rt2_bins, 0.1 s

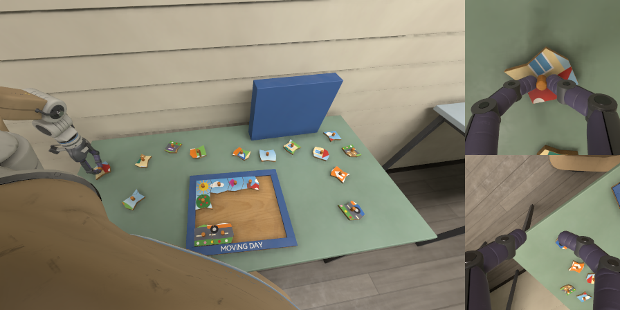R 320 -289 326, 0 0 -100, 0 100 0, 33, tips 0 -25 146, 0 25 146. L 156 712 26, 0 0 -100, 73 68 0, 8, tips 0 12 146, 0 -13 147. Base. Head 31 52. Camera 84 42 628, 53 32 -78, 52 -85 0

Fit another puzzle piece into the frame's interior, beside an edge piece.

0 128 128 128 128 128 128 186 128 128 128 128 128 128 128 129 133 128 128 128 255 128 128 128 128 128 128 128 128 128 128 128
